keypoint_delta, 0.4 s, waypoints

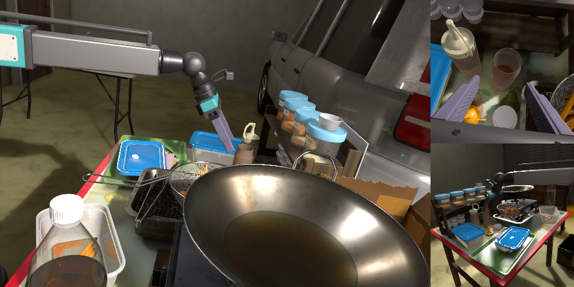R 110 385 953, 56 83 -2, -3 0 -100, 80. Camera 565, 6 38 92, 99 -16 0

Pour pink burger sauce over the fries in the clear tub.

R542561493
